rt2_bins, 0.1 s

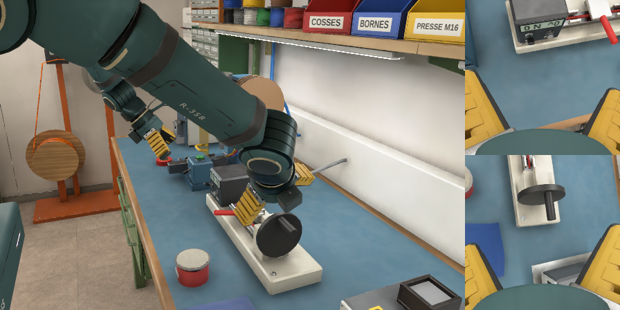R 637 -192 1110, 38 54 -75, 89 0 46, 87. L 554 267 1058, 61 -22 -76, -34 -94 0, 87. Camera 344 -710 1412, 35 87 -35, 93 -37 2

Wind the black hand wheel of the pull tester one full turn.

1 128 128 128 128 128 128 0 128 128 128 128 128 128 2
